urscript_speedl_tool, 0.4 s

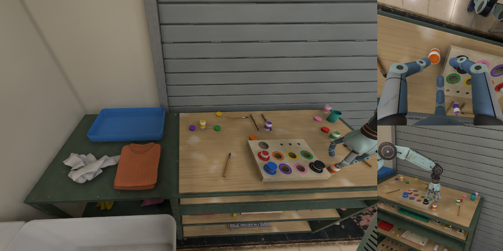R 601 520 350, -1 100 -1, -97 -1 25, 44, tips 0 -30 146, 26 15 146, -26 16 146. Base. Camera 622, 0 69 73, 100 0 0

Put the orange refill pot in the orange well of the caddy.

speedl(in_tool([-0.008, -0.027, 0.032, 0.00, -0.01, -0.04]), a=5)
rq_move(175)
set_thumb([0.000, 0.000, 0.000])
set_index([0.000, 0.000, 0.000])
set_middle([0.000, 0.000, 0.000])
set_base([0.000, 0.000, 0.000])
